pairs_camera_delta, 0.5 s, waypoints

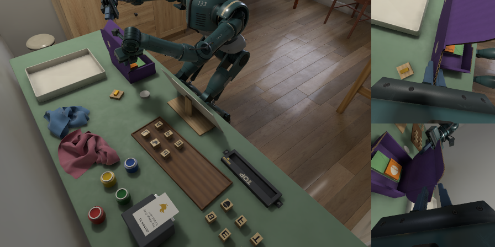R -379 -508 1205, 7 88 -47, -16 -46 -87, 26. L -266 -277 1108, -32 22 92, 81 -45 38, 3. Base. Camera 788, -1 -65 -76

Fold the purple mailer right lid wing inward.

R: position x=-24 y=-19 z=-4 rotation rx=+23.3 ry=+21.0 rz=-7.7 | L: position x=+0 y=+0 z=+0 rotation rx=+0.0 ry=+0.1 rz=-0.1 grip=+2 | base forward=+0 left=+0 turn_left=+0.0
